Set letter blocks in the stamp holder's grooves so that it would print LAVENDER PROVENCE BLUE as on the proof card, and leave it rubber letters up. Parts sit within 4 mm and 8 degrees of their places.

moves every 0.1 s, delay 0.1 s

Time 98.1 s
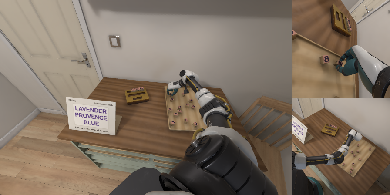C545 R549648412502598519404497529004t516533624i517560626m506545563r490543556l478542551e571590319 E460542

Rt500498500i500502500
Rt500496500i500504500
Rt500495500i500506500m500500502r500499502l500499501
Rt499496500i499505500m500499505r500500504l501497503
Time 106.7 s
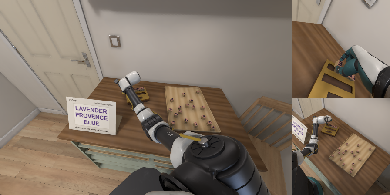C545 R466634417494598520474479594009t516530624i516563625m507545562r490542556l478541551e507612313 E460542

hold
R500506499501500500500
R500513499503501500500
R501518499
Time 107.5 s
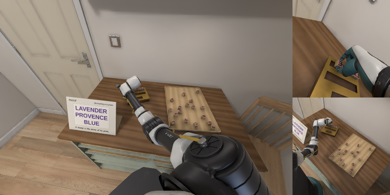C545 R466641417494597523475476594009t516530624i516563625m507545562r490542556l478541551e508614311 E460542

R501501497498500499500
R500501499493500498500
R500502502489500497500
R500502503488500496500
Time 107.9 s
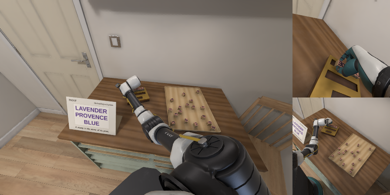C545 R466643417496599516475484595009t516530624i516563625m507545562r490542556l478541551e506612314 E460542

R501502504489500497500
R501500502493500498500
hold
hold
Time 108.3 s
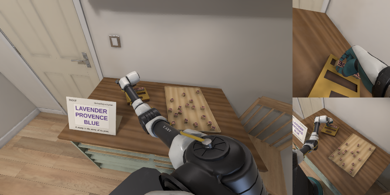C545 R467644418499600505474495596010t516530624i516563625m507545562r490542556l478541551e503606318 E460542

hold
Rt500508498i501492498
Rt499500500i500499500
Rt500498500i500502500
Rt500496500i500504500
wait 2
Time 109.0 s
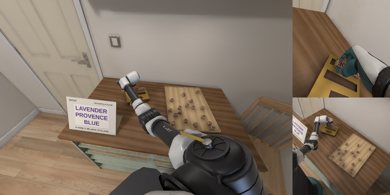C545 R467644418500600505474495596014t516527624i516566625m507545562r490542556l478541551e503606318 E460542

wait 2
R499495498
R499488498
R501480499500500500500m500499502r500499502l500499501
R504473499t499500500i499501500m500499507r500500504l500499503
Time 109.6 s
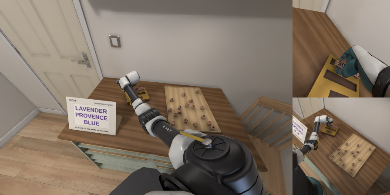C545 R467643418500600505474495597016t516525624i516567625m507545562r490542556l478541551e503605318 E460542

R512473500500500499500t499504499i499498499m499499511r500498509l501498508
R522477501500499498500t499510498i500492498m499499507r500499506l501499506
R535484503500499496500t500503499i500497499m500500505r500499505l501499504
R547490505501498495500t501507499i501493499m500500499r500500499l501500500
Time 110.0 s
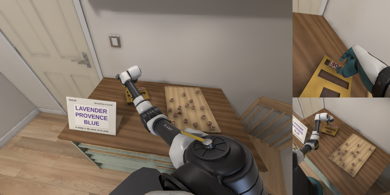C545 R471634418501600505474495596010t515529624i516565624m506543572r490541564l479539558e506605320 E460542

R556494506501498495500t500496501i499504501m500500502r500500501l500500501
R562496506501498494500
R563496507501498494500i499505501
R564497507501498494500
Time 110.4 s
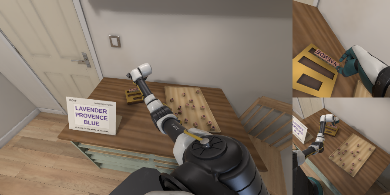C545 R494632421508599507471496596011t515529624i515566625m506543574r490541565l479539559e524606322 E460542

R564498507501498494500
R564499506501498494500
R563500506501498494500
R564501506501498494500
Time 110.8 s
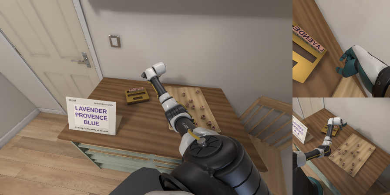C545 R516632424515599508468497595012t515527624i515566625m506543575r490541566l479539559e537605323 E460542

R563502506501498494500
R564503506501499493500
R562503506502499494500
R562504506502498494500
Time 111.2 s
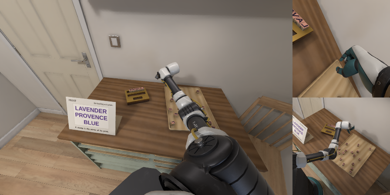C545 R540633427523597509466499594012t515527624i515566625m506543575r490541566l479539559e552600323 E460542

R557504505502498495500
R550504504501498495500
R539503503501499496500
R527501502501499497500
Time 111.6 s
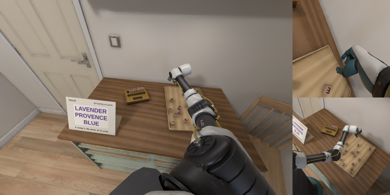C545 R562636430529595512464500593012t515527624i515566625m506543575r490541566l479539559e560595322 E460542

R515500500
hold
hold
hold
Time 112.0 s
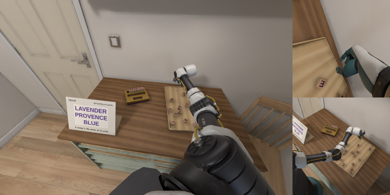C545 R570636431531594513463500593012t515527624i515566625m506543575r490541566l479539559e561593323 E460542

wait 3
R499498497
hold
R499497497
hold
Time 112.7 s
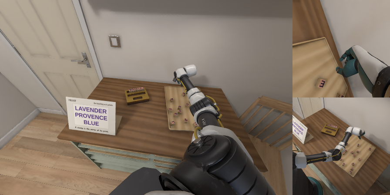C545 R570637431531594513463500593012t515527624i515566625m506543575r490541566l479539559e562593323 E460542

hold
hold
B496496497
B489490493
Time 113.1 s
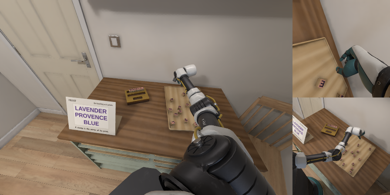C545 R570636431531594513463500593012t515527624i515566625m506543575r490541566l479539559e562593323 E460542

B482483489
B477478485
B474476483
B475477483
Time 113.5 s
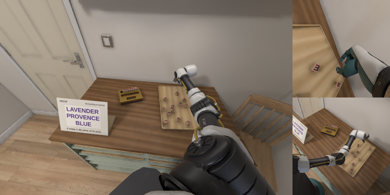C545 R571637431531594513463500593012t515527624i515566625m506543575r490541566l479539559e562593322 E460542

B479480486
B485485489
R495498499500500499500 B491492494
hold
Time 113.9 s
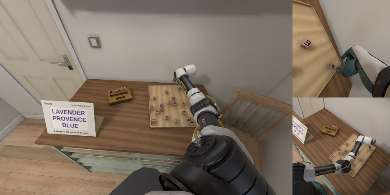C545 R569636431531594513463500593012t515527624i515566625m506543575r490541566l479539559e560593323 E460542

hold
hold
hold
hold
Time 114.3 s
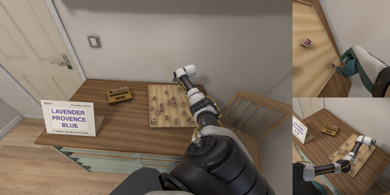C545 R570636431532594513463500593012t515527624i515566625m506543575r490541566l479539559e562593323 E460542

hold
hold
hold
R500510497
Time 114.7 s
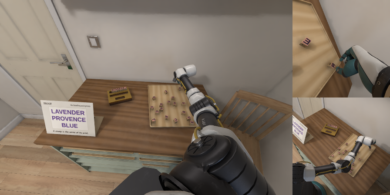C545 R570637431532594513463500593012t515527624i515566625m506543575r490541566l479539559e561593323 E460542

R501521496
R502525497
R503516499
R503512500
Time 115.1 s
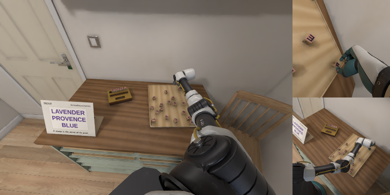C545 R571644431532594512463500593012t515527624i515566625m506543575r490541566l479539559e560595323 E460542

R503509499t500504500i500496500
R502506498
R501502498t500504500i500496500
Rt500503500i501496500
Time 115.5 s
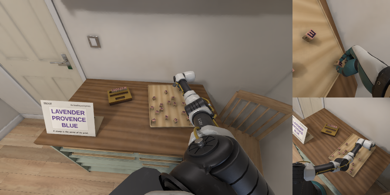C545 R572648431532594513463500593008t515531624i515563625m506543575r490541566l479539559e557595324 E460542

Rt500503500i501495500
Rt500502499i500497499
Rt501508497i501491497m500500498r500500498l500500499
R500498497t501515495i502486495m500500497r500500497l501500497
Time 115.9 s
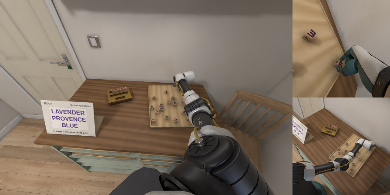C545 R572648432532594513463500593006t515531624i516561625m506543575r490541566l479539559e556595324 E460542

Rt501516495i502485495m500500497r500500497
Rt501516495m500500497r500500497l501501497
Rm500500497r500500497
Rt502516495i503485494m500500497l500500498
R500497497m500500497r500500497l500500498
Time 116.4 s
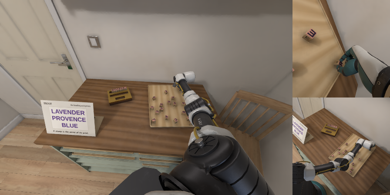C545 R572648431532594513463500593004t515533624i516560625m506544570r490541561l479540555e556595324 E460542

hold
Rm500500497r500501497l500501498
hold
Rm500500497l500501498
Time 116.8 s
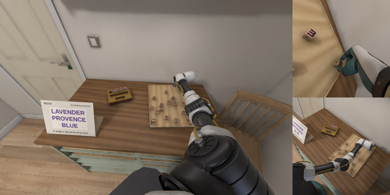C545 R572648431532594513463500593004t515533624i516560625m506544566r490541558l479540553e556595324 E460542

Rr500501499
R500494497
R500488497m500501498r499501499l500501500
R499479497
R497473496
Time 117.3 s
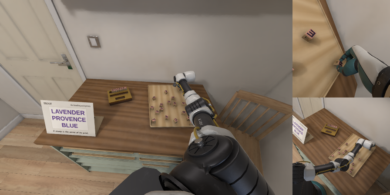C545 R572646431532594513463500593005t515533624i516560625m506544563r490542556l478542551e558594323 E460542

R492472493500502500500
R485476489500506500500
R474482482501510500500
R463488475501514501500
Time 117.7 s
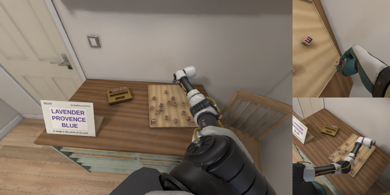C545 R570638430532594512466500594005t515533624i516560625m506545562r489542556l478542551e563594321 E460542

R453493469501518501500
R447497466501520501500
R446500466501521500500t503516495r500501500
R445504465501521500500
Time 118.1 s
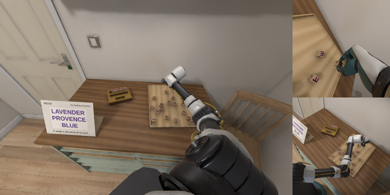C545 R554635419533594507486498599005t515533624i516560625m506545562r489542556l478542551e564601316 E460542

R449505468500520500500
R455506472500517500500
R466505479500513500500
R475504484500509500500
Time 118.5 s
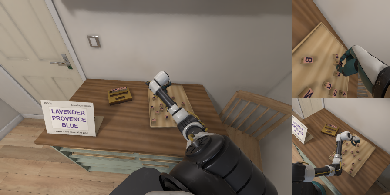C545 R535637407534594499512497599005t516533624i516560625m506545562r490543556l478542551e548614313 E460542

R486501490500505500500
R494500495
R498499498
hold
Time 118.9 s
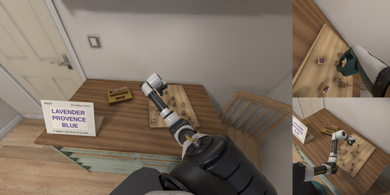C545 R529639403534594497521496598005t516533624i516560625m506545562r490543556l478542551e540617311 E460542

hold
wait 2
R500498499
R500499500500501500500
hold
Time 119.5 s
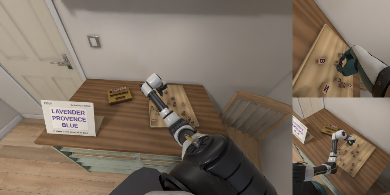C545 R528639403534594496520497598005t516533624i516560625m506545562r490543556l478542551e540617311 E460542

hold
hold
R500507498499499499500
R500516498498498498500
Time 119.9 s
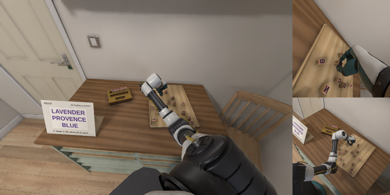C545 R528639403534594496521497598005t516533624i516560625m506545562r490543556l478542551e539617311 E460542

R500521498
R499517499
R500511499
R500506499
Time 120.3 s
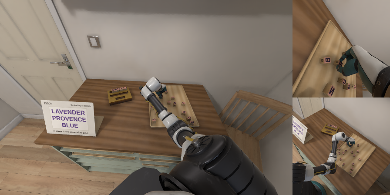C545 R528647403535593495520498598005t516533624i516560625m506545562r490543556l478542551e538618310 E460542

hold
hold
hold
Rt502512496i501489496
Rt501504499i500496499
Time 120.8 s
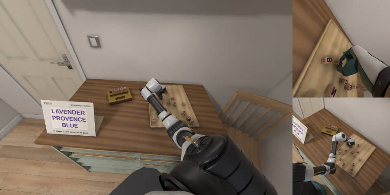C545 R529648403535593495520498598005t516533624i516560625m506545562r490543556l478542551e538619309 E460542

Rt500499500i500501500
Rt500497500i501503500
Rt500497500
Ri500502500
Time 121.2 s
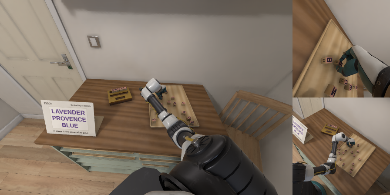C545 R529648403535593495520498598008t516531624i516563625m506545562r490543556l478542551e538619309 E460542

Rt499498500m500499503r500499502l500499501
R500494498t499498500i499502500m500499507r500500504l501498505
R500490498500499500500i499502500m500498507r500499504l500499503
R500485499500498500500m500500503l501498503
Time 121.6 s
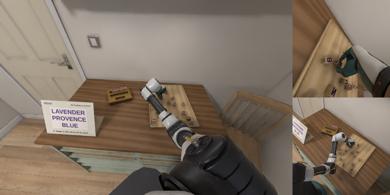C545 R529648403535593495520498598011t516528624i516565625m507544566r490542558l478541553e538619309 E460542

R500483499500497501500t499496500i499504500m500500502r500497504l501498503
R500483499501492502500m500500502l501499504
R501488498501485503500m500500502r500499503
R502492497500478505500m500500502r500500502
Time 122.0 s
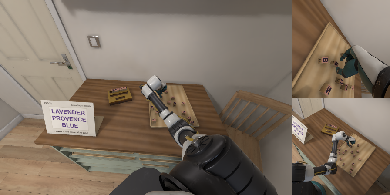C545 R529642403534594497515498599016t515525624i515569625m507543570r490540563l479539558e541618310 E460542

R502496497499473506500m500500502l500500501
R501497498498470507500m500500502r500500501
R501498498498468508500m500501502
R500497498497468508500
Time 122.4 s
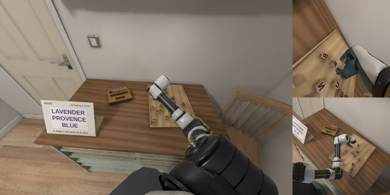C545 R529641404526596507477499597018t515524624i515570625m507543573r490540565l478539559e563610308 E460542

R501497498497467508500
R500497499496467507500
R501497499495467506500
R501498500494468506500
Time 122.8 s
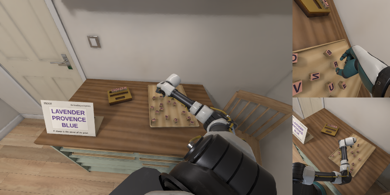C545 R529641403515598511442499582018t515524624i515570625m507544574r490540566l478539559e576598309 E460542

R502497501494469505500
R502497501494470505500
R501497501494470504500
R500498500494472503500
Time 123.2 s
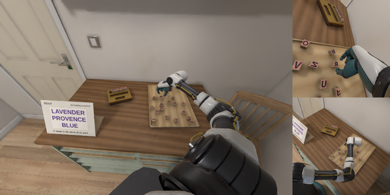C545 R529641403505600507415500552018t515524624i515570625m507544574r490540566l478539559e576591314 E460542

R499498499495476502500
R499498499496483501500
R499498498497489500500
R499498498499494500500
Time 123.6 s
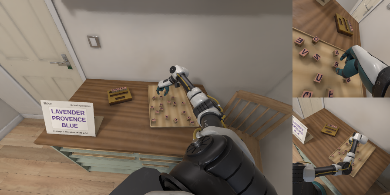C545 R529641403500600501402499522018t515524624i515570625m507544574r490540566l478539559e564593321 E460542

R500498498
hold
hold
hold
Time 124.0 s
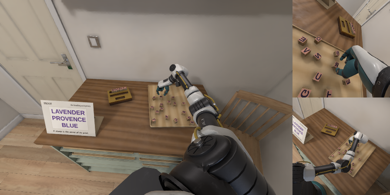C545 R529641403499600500401499517018t515524624i515570625m507544574r490540566l478539559e561593323 E460542

R498502499500501499500
R497507499
R497511499
R499511498
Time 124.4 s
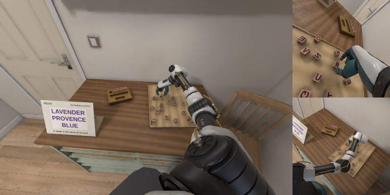C545 R528643404500600500402500518018t515524624i515570625m507544574r490540566l478539559e560594323 E460542

R500511498
R500509498t500505500i500495500
R500506498t500501500i500499500
R500503498t501506499i501493499m500500499r500501499l501500499
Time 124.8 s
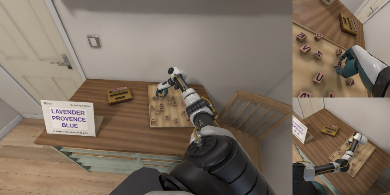C545 R528648404500600500402500518014t515526624i515568625m507544574r490540566l478539559e558596323 E460542

Rt500503500i500496500m499500500r500500501l501500500
Rr500500501
Rt500501500i500499500
Rt501507498i501493498m500500498r500501498l500501498
Rt501514496i502486495m500500497r500500497l500500497
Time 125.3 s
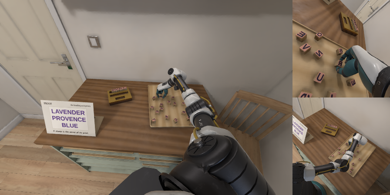C545 R528648404500600500402500518011t515528624i515565625m506543574r490540566l479539559e558596323 E460542

Rt501514496i502486495m500500497r500500497l501500497
Rt501515496i502485495m500500497r500500497l501500497
R499493498i502486496m500500497r500500497
R499485498m500500497r500500497l500500498
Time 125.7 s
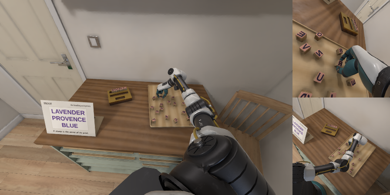C545 R528649404500600500402500518009t515529624i516563624m506544570r490540562l479539556e558596323 E460542

R499475498500501500500m500500497r500500497l500500498
R499467499500502500500
R495465501500506501500m500500497r500501498l500501498
R490470505501511502500
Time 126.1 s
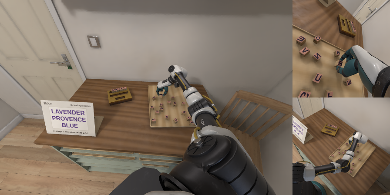C545 R528641404500600500402500519009t515530624i515564625m506544566r490540559l479539553e561594323 E460542

R484478508501518503500
R479487512501524504500m500501498r500501499l500501499
R474492514502529504500
R471494516503531504500
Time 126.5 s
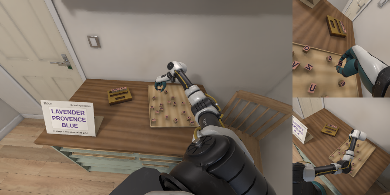C545 R523633407497600501408497539009t515530624i515564625m506544564r490541557l478541552e563593322 E460542

R470495516503532504500r499501499l500501499
R470496516504533504500
R470497516504533503500
R470498516505533502500
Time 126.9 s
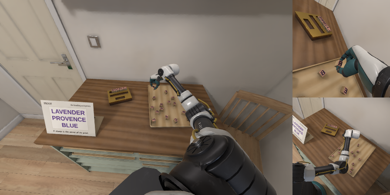C545 R512631414494600506432491573009t515530624i515564625m506545563r490542556l478542551e557601320 E460542

R470500517504533502500
R471502516504533501500
R473502515504530501500
R475502512504526500500
